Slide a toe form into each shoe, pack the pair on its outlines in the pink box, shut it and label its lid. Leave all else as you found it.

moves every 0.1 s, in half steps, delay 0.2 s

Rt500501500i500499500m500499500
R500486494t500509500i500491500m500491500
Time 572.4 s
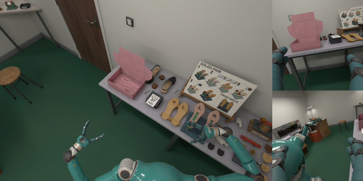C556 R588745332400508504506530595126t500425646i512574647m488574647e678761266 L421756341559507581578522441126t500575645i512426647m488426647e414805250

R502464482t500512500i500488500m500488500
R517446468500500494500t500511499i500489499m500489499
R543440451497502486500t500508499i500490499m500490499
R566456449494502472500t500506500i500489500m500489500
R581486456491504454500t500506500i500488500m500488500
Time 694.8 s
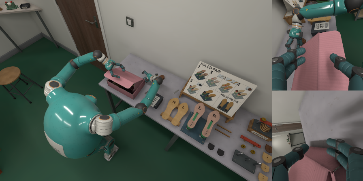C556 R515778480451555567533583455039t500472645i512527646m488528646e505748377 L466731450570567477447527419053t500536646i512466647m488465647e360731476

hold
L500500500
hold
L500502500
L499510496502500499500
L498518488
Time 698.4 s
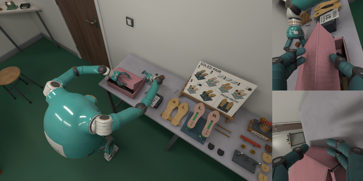C556 R515778480450555567533583456039t500472645i512527646m488528646e505748378 L476755450582557495456557430052t500535645i512466647m488465647e360747471

L502506506
L502514506500500500500t500498501
L501522504498500501500
L501528504496498501500t500499501
L501528502496498501500t500499500
Rm500501500 L501530502497500503500t500499500
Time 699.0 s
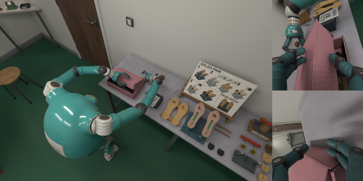C556 R515778480450555567533583456039t500472645i512527646m488528646e505748378 L476757450582558495456556430052t500535646i512466647m488465647e359748470

Rm500501500 L500530500495500504500m500502500
Rm500501501 L499530498493500505500m500503499
L496526495491500505500m500504499
L493522492490500508500t500497499m500506499
L487516488487498510500i500501500m500502500
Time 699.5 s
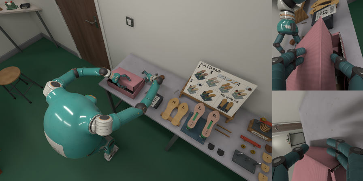C556 R515778480450555567533583456039t500472645i512527646m488528646e505748378 L475764449580559492455552428057t500537646i512466647m488461647e358751469

L483510485485500510500t500492498i500505499m500506499
L482508481485500510500t500487497i500509498m500512499
L481508479487500510500t500483497i500511498m500519498e496510495
L482512475490500506500t500494499i500505499m500516498e495514491
Rm500499499 L484514474493500505500t500502501i500498501m500505500
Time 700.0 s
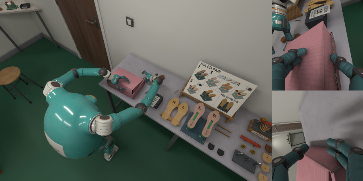C556 R515778480450555567533583456039t500472645i512527646m488529647e505748377 L472767445576563486451541423053t500534645i512470646m488457646e357751469

L486516480498500501500t500509502i500491502
L490522485502500499500t500509502i500490501m500498501
L493522488502500499500
L497516493m500503500
L499508496500500500500i500499500m500505500
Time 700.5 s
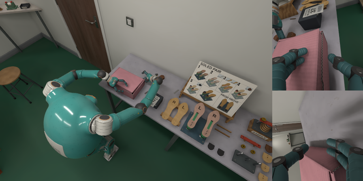C556 R515778480451555567533583455039t500472645i512527646m488527646e505748377 L468771440575564484451538421050t500533645i512468647m488462647e355755467

Rm500501500 L499504498t500501500m500506500
L499504498m500507500
Lm500508500
Lm500509499
L499504498
